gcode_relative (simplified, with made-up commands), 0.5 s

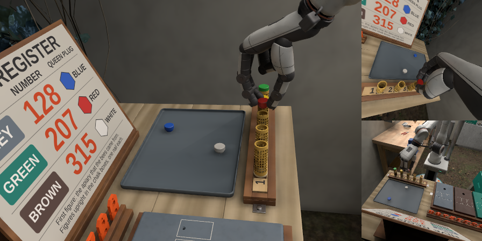R 529 -167 136, 3 0 -100, 90 -44 3, 16, tips 22 48 176, 34 85 178, 8 86 178, -14 61 80, -31 59 73. Camera 479 542 498, 28 -82 -50, -96 -27 -9

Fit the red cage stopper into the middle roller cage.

G91 G1 X0.0 Y-0.1 Z-6.9 A-0.3 B-0.1 C-0.1 S1.5
